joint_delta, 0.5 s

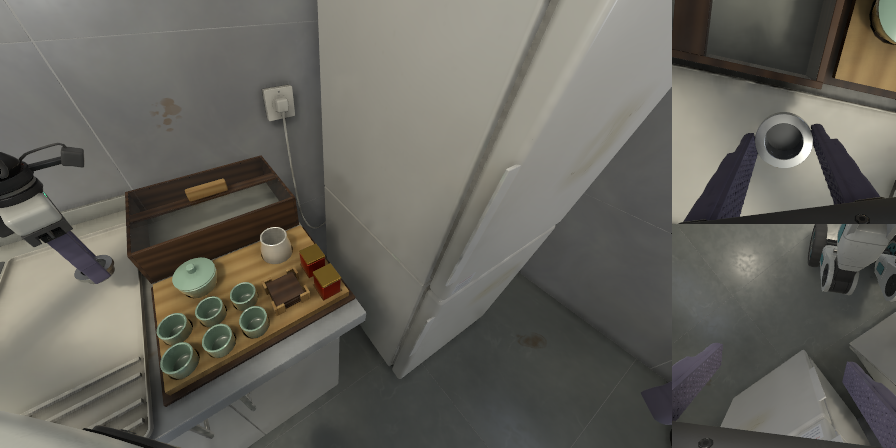R joints 6 110 19 135 121 -93 48, 270 -320 1000, 0 0 -100, 0 100 0, 128. L joints 72 98 -71 106 -88 90 -17, 329 531 883, 1 1 -100, -41 -91 -1, 58. Torso joints 299. Base. Camera 150 19 1272, 70 17 -69, 23 -97 0

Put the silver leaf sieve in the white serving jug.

R500499498501498501500500 L564369555530506624642490 T501 B500500500
